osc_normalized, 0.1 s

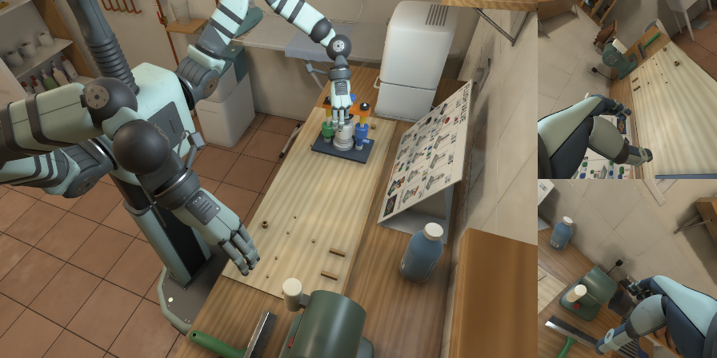R 537 -188 418, 0 0 -100, 100 0 0, 81, tips 13 -10 103, 18 89 104, 3 90 105, -11 90 102. L 441 377 226, 0 0 -100, -59 81 0, 61, tips 13 -3 104, 20 -76 105, 5 -76 105, -8 -34 55. Base. Camera 786 -354 883, -44 50 -75, 81 57 -9

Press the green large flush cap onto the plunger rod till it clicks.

[0.002, -0.002, -0.001, 0.000, 0.000, 0.000, -1.00, 0.000, 0.000, 0.000, 0.000, 0.000, 0.000, 0.000, 0.000, 0.000, 0.000, 0.000, 0.000, 0.022, -0.072, -0.044, 0.000, 0.001, 0.116, -0.51, 0.000, 0.000, 0.000, 0.000, 0.000, 0.000, 0.000, 0.000, 0.000, 0.000, 0.000, 0.000, 0.000, 0.000, 0.000]
